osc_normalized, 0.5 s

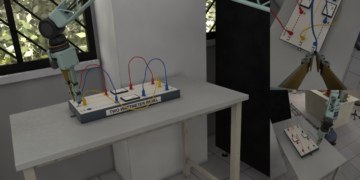R 642 -804 138, -17 -9 -98, -27 96 -4, 11. Camera 895 408 521, -40 -87 -30, -89 44 -9

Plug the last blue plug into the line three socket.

[-0.178, -0.092, -0.033, -0.105, 0.507, 0.073, 1.00]
